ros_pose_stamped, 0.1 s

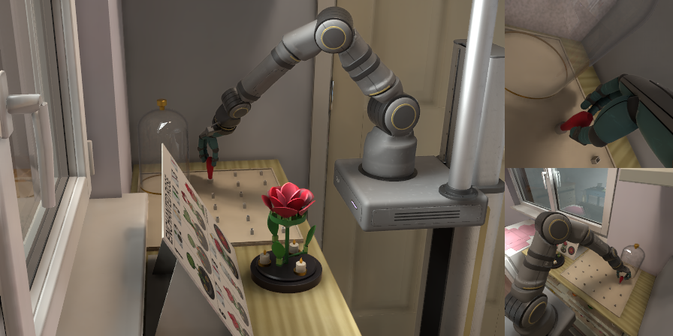R 506 -181 75, 0 0 -100, 50 -86 0, 28, tips 12 19 105, 18 60 106, 3 60 106. Base. Camera 612 1474 711, -13 -92 -37, -99 13 1
pose: {position: {x: 0.5061, y: -0.1812, z: 0.0750}, orientation: {x: 0.966, y: 0.260, z: 0.001, w: 0.001}}
gripper: {position: 0.0279}
thumb: {thumb_x: 0.0124, thumb_y: 0.0191, thumb_z: 0.1046}
index: {index_x: 0.0180, index_y: 0.0597, index_z: 0.1057}
middle: {middle_x: 0.0034, middle_y: 0.0597, middle_z: 0.1057}
base: {forward: 0.0000, left: 0.0000, turn_left: 0.000}

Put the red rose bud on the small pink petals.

pose: {position: {x: 0.5059, y: -0.1813, z: 0.0749}, orientation: {x: 0.966, y: 0.260, z: 0.001, w: 0.001}}
gripper: {position: 0.0197}
thumb: {thumb_x: 0.0124, thumb_y: 0.0241, thumb_z: 0.1046}
index: {index_x: 0.0181, index_y: 0.0547, index_z: 0.1057}
middle: {middle_x: 0.0034, middle_y: 0.0547, middle_z: 0.1057}
base: {forward: 0.0001, left: -0.0001, turn_left: 0.000}
